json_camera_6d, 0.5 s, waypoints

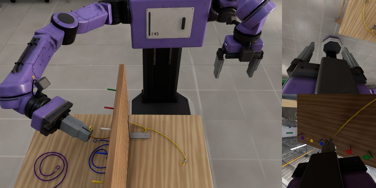R -136 98 605, 87 47 -10, 32 -41 85, 3. L 288 -68 768, 2 68 73, -100 3 0, 94. Camera 726, -2 -68 -73
{"right": {"position": [-0.136, 0.098, 0.605], "rotation": [-0.365, 0.776, 0.514, 0.319, -0.415, 0.852], "gripper": 0.003}, "left": {"position": [0.288, -0.068, 0.768], "rotation": [0.020, 0.728, -0.685, -1.000, 0.027, 0.001], "gripper": 0.094}}

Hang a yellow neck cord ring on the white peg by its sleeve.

{"right": {"position": [-0.132, 0.099, 0.605], "rotation": [-0.362, 0.778, 0.513, 0.321, -0.413, 0.852], "gripper": 0.000}, "left": {"position": [0.288, -0.068, 0.768], "rotation": [0.020, 0.729, -0.684, -1.000, 0.027, 0.000], "gripper": 0.094}}
